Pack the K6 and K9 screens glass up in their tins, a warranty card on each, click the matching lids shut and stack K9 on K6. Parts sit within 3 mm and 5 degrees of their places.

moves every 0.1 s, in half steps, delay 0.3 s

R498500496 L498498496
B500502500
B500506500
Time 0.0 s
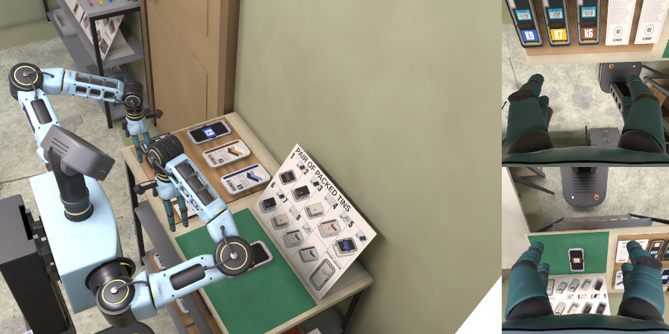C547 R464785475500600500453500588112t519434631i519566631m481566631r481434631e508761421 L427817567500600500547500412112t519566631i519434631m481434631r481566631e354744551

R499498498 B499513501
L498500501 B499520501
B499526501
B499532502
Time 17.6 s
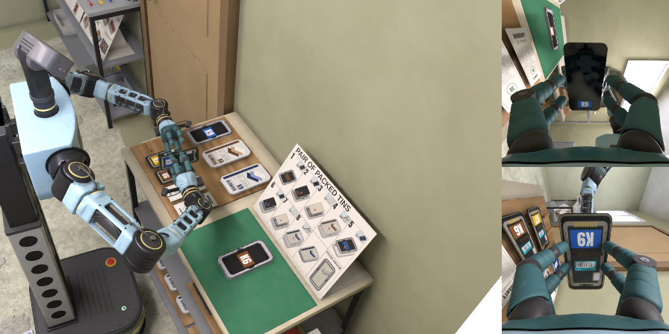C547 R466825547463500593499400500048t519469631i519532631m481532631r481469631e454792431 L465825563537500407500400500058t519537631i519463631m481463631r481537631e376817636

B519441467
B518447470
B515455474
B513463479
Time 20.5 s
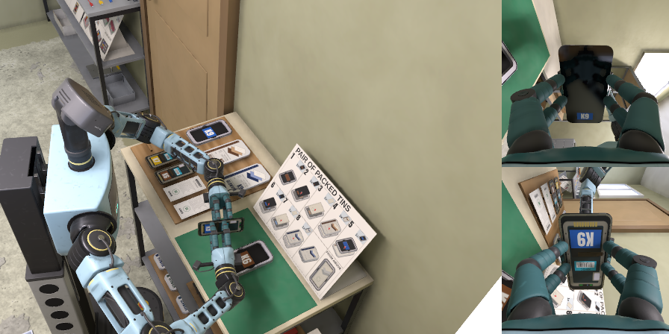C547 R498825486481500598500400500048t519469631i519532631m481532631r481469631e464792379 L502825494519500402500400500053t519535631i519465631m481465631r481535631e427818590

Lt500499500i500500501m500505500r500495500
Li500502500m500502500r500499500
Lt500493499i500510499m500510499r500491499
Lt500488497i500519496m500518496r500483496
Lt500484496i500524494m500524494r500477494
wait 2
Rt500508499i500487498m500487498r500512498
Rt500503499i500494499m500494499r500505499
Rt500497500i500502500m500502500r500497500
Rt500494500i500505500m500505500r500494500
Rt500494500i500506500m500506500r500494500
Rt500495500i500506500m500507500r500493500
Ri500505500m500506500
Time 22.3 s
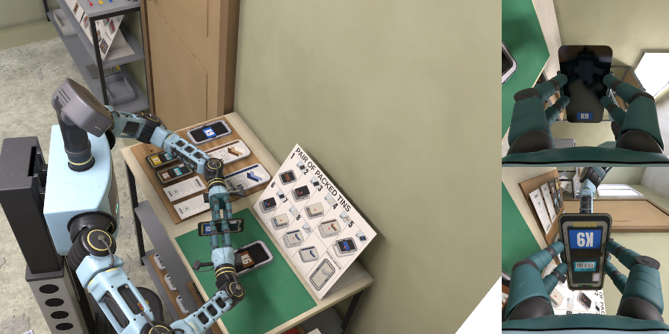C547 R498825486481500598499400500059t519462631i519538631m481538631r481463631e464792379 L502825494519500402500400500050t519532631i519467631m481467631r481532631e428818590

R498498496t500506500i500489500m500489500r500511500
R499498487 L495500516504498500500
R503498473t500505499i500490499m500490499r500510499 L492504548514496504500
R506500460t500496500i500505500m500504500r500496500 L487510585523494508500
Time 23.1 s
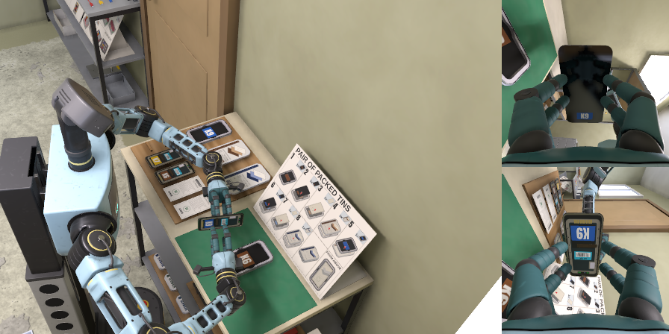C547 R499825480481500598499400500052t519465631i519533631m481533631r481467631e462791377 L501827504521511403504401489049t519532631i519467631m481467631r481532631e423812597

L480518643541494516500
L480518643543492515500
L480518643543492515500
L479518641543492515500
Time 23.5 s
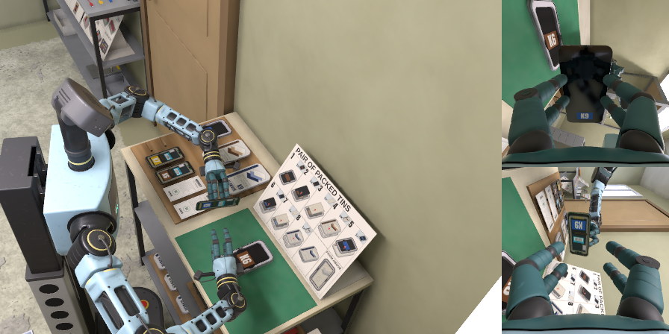C547 R500825477481500598499400500057t519463631i519537631m481537631r481464631e461790376 L498830527523535409513406468049t519532631i519467631m481467631r481532631e415799607

L479520641544494517500
L482520642544494517500
L482520642542494518500
L482520642541492516500
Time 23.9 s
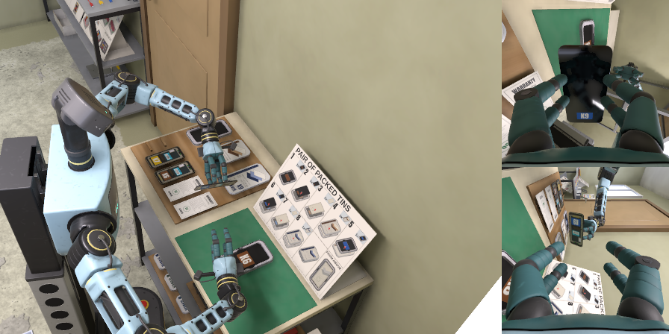C547 R500825478481500598499400500057t519463631i519537631m481537631r481463631e461790376 L494834551523557421523418448049t519532631i519467631m481467631r481532631e408790612

L479520641543492515500
L479520641543492515500
L479520641544492517500
L481520640544492517500
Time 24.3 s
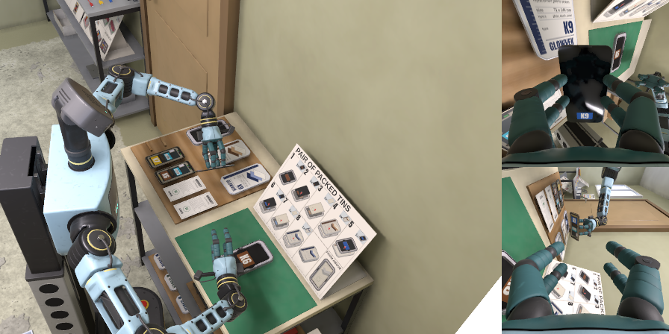C547 R500825478481500598499400500057t519463631i519537631m481537631r481463631e461790376 L492838574520575437532434432049t519532631i519467631m481467631r481532631e405785613

L483520639544492517500
L481520640544492517500
L481520640544492517500e520498498
L480522639544492517500e521498497
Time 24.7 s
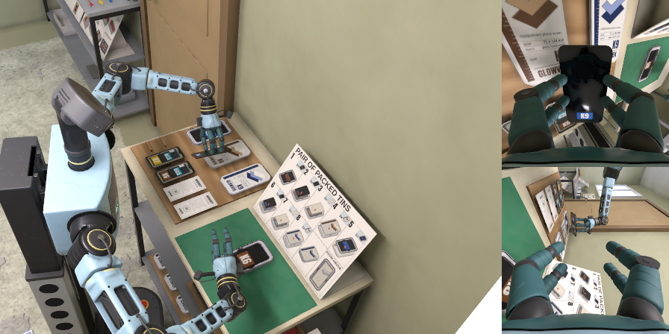C547 R500825478481500598499400500057t519463631i519537631m481537631r481463631e461790376 L489842597515589457540455421049t519532631i519467631m481467631r481532631e405783614

L480522639545492516500
L482526633543494515500
L484536621540494515500
L488548595532496512500
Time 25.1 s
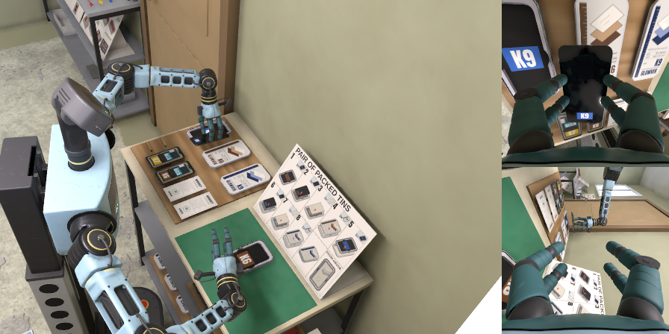C547 R500825478481500598499400500057t519463631i519537631m481537631r481463631e461790376 L486846621508597479547478415049t519532631i519467631m481467631r481532631e407783613

L490560560523496508500
L494554531
L495536512
hold
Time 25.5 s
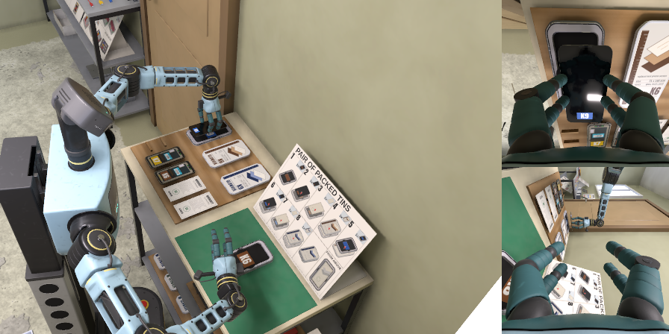C547 R500825478481500598499400500057t519463631i519537631m481537631r481463631e461790376 L483853638501600497551497414049t519532631i519467631m481467631r481532631e412786612

L497504499
hold
hold
hold
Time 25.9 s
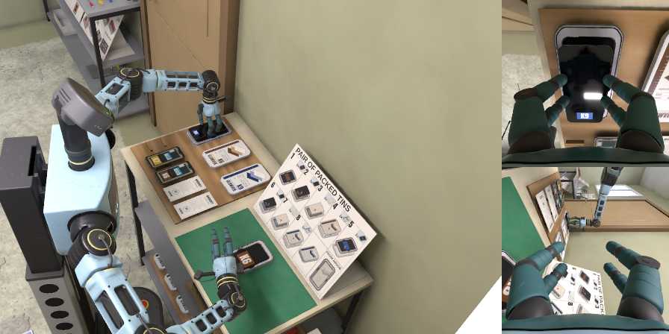C547 R500825478481500598499400500057t519463631i519537631m481537631r481463631e461790376 L483858640500600499551499414049t519532631i519467631m481467631r481532631e413787612

hold
R498500496 L500498496
hold
hold
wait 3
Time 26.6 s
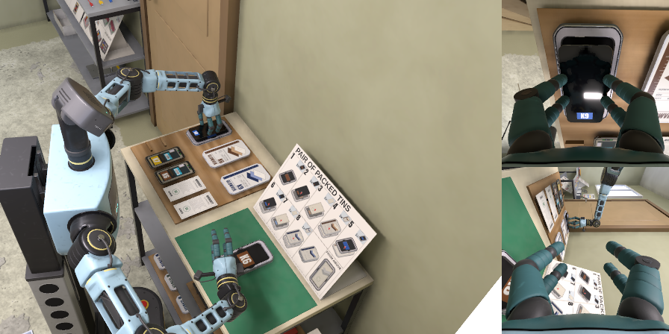C547 R500825477481500598499400500057t519463631i519537631m481537631r481463631e461790376 L483858640500600500551500414049t519532631i519467631m481467631r481532631e413787612

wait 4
L504504500
L510510501
L512516500
L506516499
L501512497
hold
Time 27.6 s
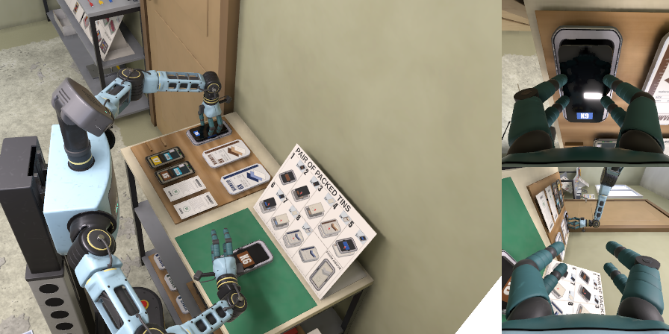C547 R500825477481500598499400500057t519463631i519537631m481537631r481463631e461790376 L485859640500600499551499414049t519532631i519467631m481467631r481532631e415788611

L497500499502500499500
hold
hold
hold
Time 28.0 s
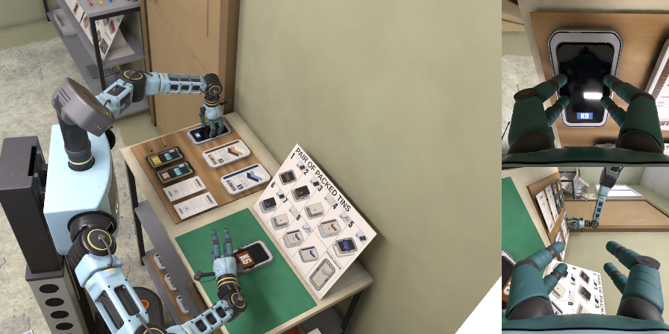C547 R500825477481500598499400500057t519463631i519537631m481537631r481463631e461790376 L485861640500600500551500414049t519532631i519467631m481467631r481532631e416789611

Lt500486497i500522495m500521495r500480495
Lt500492499i500513498m500513498r500488498
Lt500499500i500502500m500502500r500499500
L499496498t500502500i500499500m500499500r500502500
L499494498t500503500i500498500m500498500r500503500
L499494498
L498478496m500499500
L496454493i500499500r500501500
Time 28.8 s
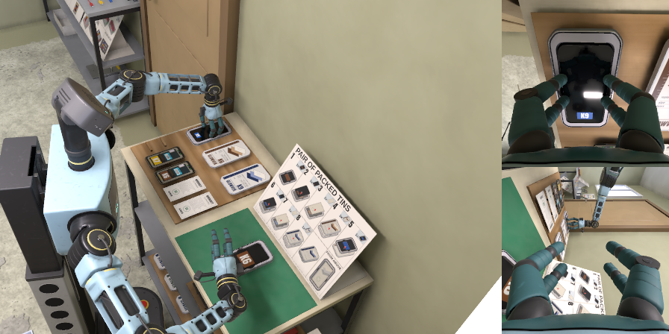C547 R500825477481500598499400500057t519463631i519537631m481537631r481463631e461790376 L485861640500600500551500414050t519533631i519467631m481467631r481533631e416789611

L486438474
L469438444
L456452415t500499500
L444470394
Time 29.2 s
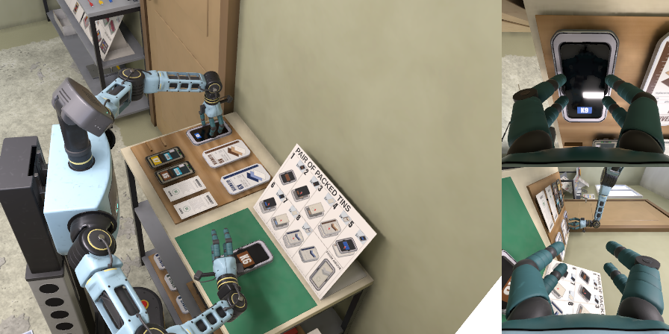C547 R500825477481500598499400500057t519463631i519537631m481537631r481463631e461790376 L485857639501600500551500414054t519535631i519465631m481466631r481535631e415788611

L439486385
L439496381
L438500379
L438500379
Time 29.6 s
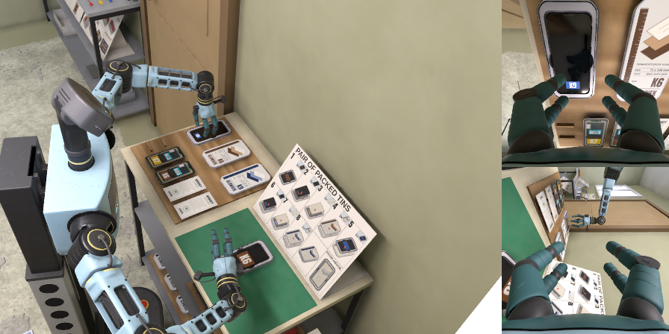C547 R500825477481500598499400500057t519463631i519537631m481537631r481463631e461790376 L477849624501600501551501414053t519534631i519465631m481466631r481535631e401781614

L436500380
L436500380497500504500
L440500382
L445502391
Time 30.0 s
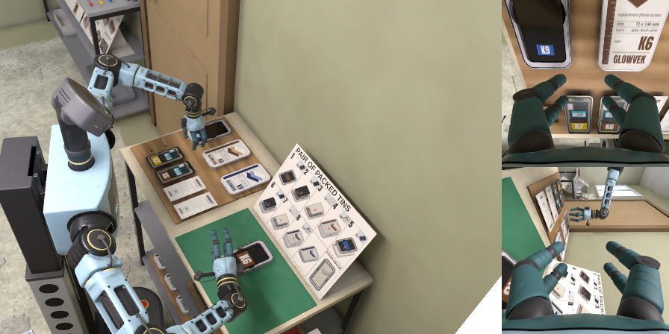C547 R500825477481500598499400500057t519463631i519537631m481537631r481463631e461790376 L468849605501600502551501414053t519534631i519465631m481466631r481535631e393776614

L454508407
L461518428
L473520451
hold
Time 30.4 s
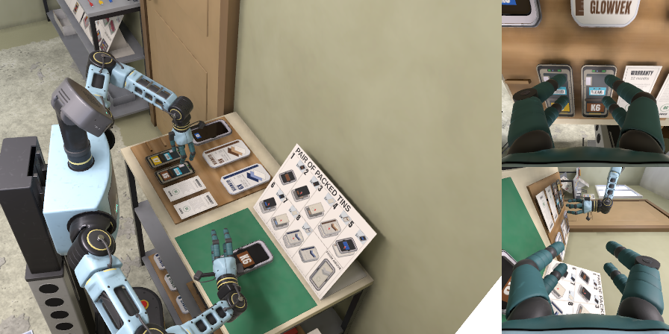C547 R500825477481500598499400500057t519463631i519537631m481537631r481463631e461790376 L459849587500600501551501414053t519534631i519465631m481466631r481535631e390774614

L493506488
hold
hold
hold
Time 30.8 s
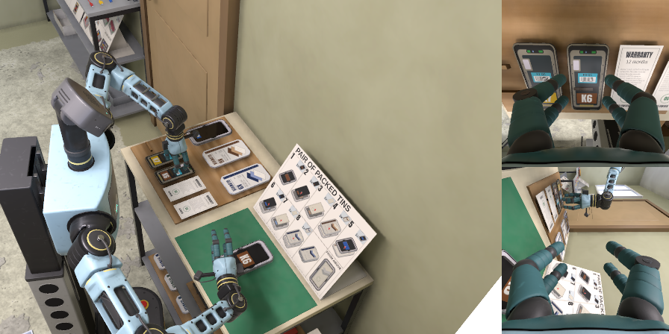C547 R500825477481500598499400500057t519463631i519537631m481537631r481463631e461790376 L456852581500600501551501414053t519534631i519465631m481466631r481535631e391775614

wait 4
L498500501
hold
hold
hold
L500520500499500498500t500503500i500498500m500497500r500502500
L502538499
L502550499
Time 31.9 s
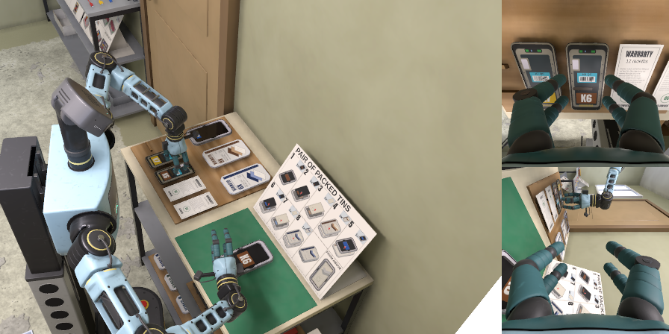C547 R500825477481500598499400500057t519463631i519537631m481537631r481463631e461790376 L456852581499600500551501414053t519534631i519465631m481466631r481535631e391775614

L502546499m500499500
L499530498
hold
Li500499500
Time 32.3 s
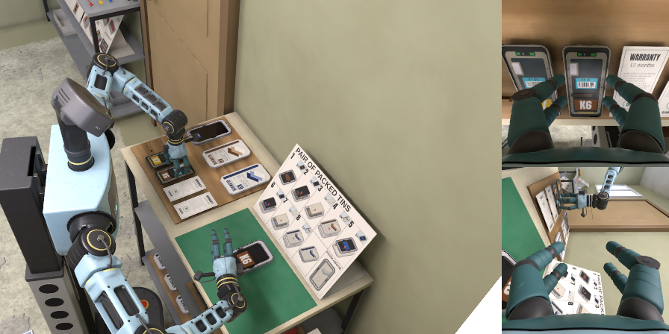C547 R500825477481500598499400500057t519463631i519537631m481537631r481463631e461790376 L456859581500600500551500414057t519537631i519464631m481463631r481536631e392777614

L497504499r500501500
hold
hold
Lt500495500i500505500m500505500r500495500
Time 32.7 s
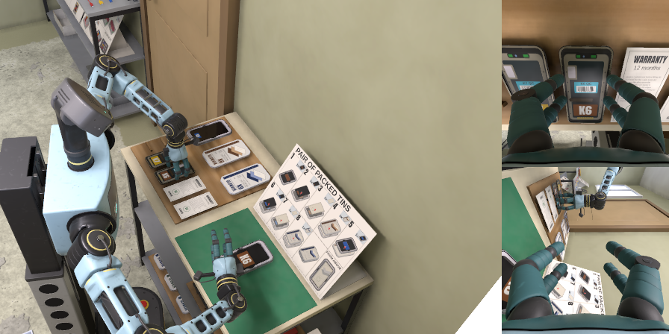C547 R500825477481500598499400500057t519463631i519537631m481537631r481463631e461790376 L456860581500600500551500414058t519537631i519463631m481463631r481536631e393778614

Li500501500
Lt500495500
Lt500495500i500499500m500505500r500495500
Lt500495500r500495500
Lt500499500i500501500m500501500r500499500
Lt500496499i500508499m500507499r500494499
Lt500495499i500511499m500510499r500492499
L497488499500500500500
L498460496497500499500t500494499i500509499m500509499r500491499
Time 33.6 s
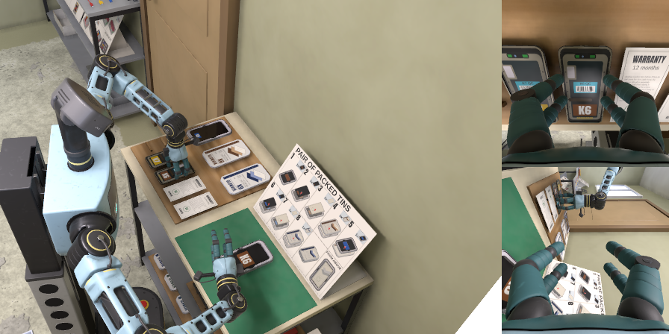C547 R500825477481500598499400500057t519463631i519537631m481537631r481463631e461790376 L456860581501600500551499414053t519532631i519463631m481464631r481532631e393778614

R498498501 L507434485488502495500t500493500i500509499m500510499r500489499
L518422467476504490500t500492499i500511498m500512498r500488498
L529430450465506487500i500512498m500513498r500487498
L536448441457508485500
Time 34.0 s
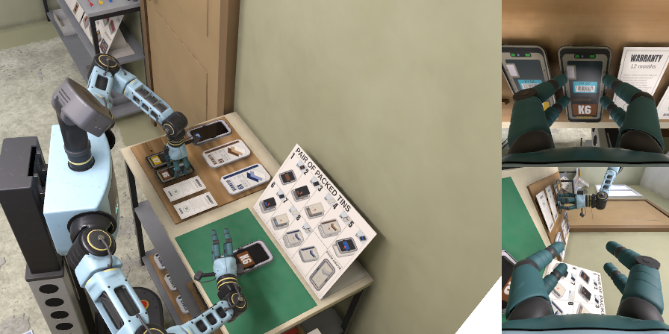C547 R500825477481500598500400500057t519463631i519537631m481537631r481463631e461790376 L457857581501600499551499414048t519531630i519467631m481467631r481531631e392777614

L539462438455508484500
L539470438454508482500
L541472437454508482500
L541474437453508480500
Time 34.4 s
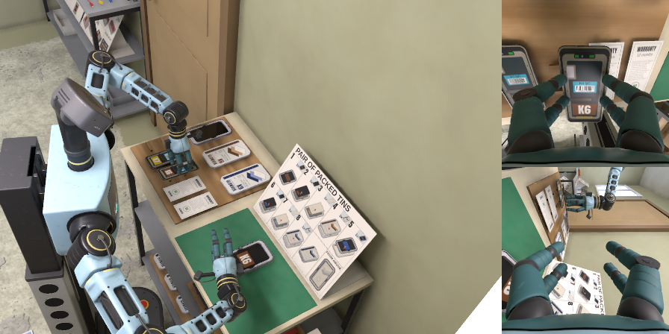C547 R500825477481500598499400500057t519463631i519537631m481537631r481463631e461790376 L462846571508597477546476415048t519531631i519467631m481467631r481531631e390774614

L541474437453508480500
L541476437453508480500
L541476437454508482500
L540476435454508482500
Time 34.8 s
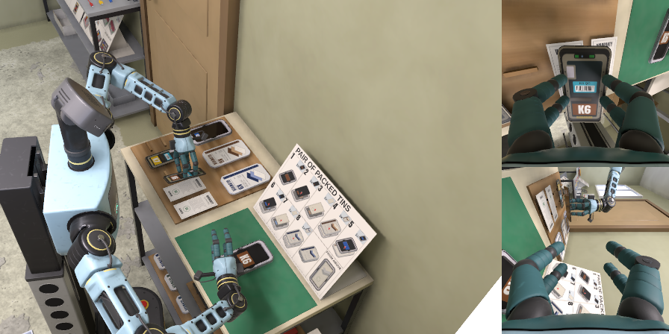C547 R500825477481500598499400500057t519463631i519537631m481537631r481463631e461790376 L469842560516587453539451422048t519531631i519467631m481467631r481531631e392775614

L540476435454508482500
L540476435454508482500
R496500509 L540476435454508482500e542532498
R493500524 L540476435454508482500
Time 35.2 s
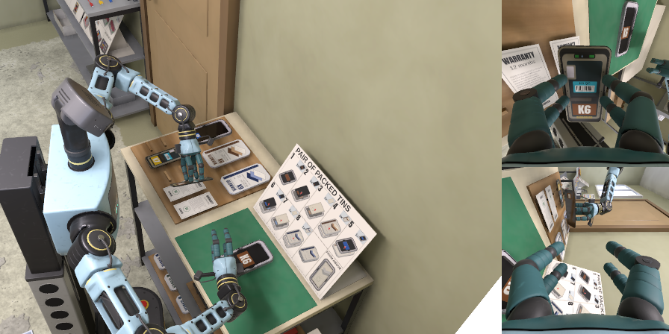C547 R500825477481500598499400500057t519463631i519537631m481537631r481463631e461790376 L476837549520570432530429436048t519531631i519467631m481467631r481531631e396779614

R488498545 L540476435454508482500
R483498564 L540478435454506482500
R480498575 L540478435454506482500
R479498578 L541478434454506482500
